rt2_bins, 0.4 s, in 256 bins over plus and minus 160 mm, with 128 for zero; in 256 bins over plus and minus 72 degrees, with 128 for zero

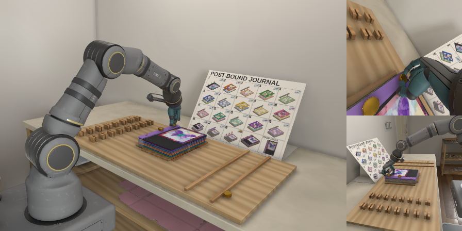R 601 61 891, -1 0 -100, 94 33 -1, 8, tips 12 25 90, 17 53 91, 6 37 56. Base. Camera -265 -634 1254, 75 60 -28, 64 -77 5

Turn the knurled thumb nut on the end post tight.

0 127 127 128 128 128 61 255 128 125 131 127 131 131 128 128 127 128 128 128
